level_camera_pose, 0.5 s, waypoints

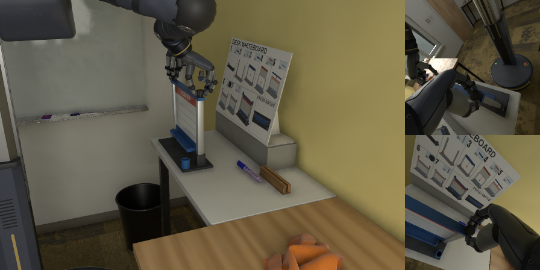R -8 306 1165, -1 100 1, 95 0 31, 19, tips 14 30 124, 24 66 125, 6 63 125, -10 43 56, -22 42 51. L -102 306 1406, 0 100 0, 36 0 93, 20, tips 15 -29 124, 24 -66 126, 6 -63 125, -10 -42 56, -22 -42 51. Camera 571, 0 36 93, 100 0 0
R498577541499600501595500531019t500500500i500500500m500500500r500500500l500500500 L474576601500600500536500593020t500500500i500500500m500500500r500500500l500500500

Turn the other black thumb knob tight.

R497577542500600500593500464005t503513496i499491497m501496498l501499501 L475576602500600500559500580005t501493498i498506498m500501499l501501501
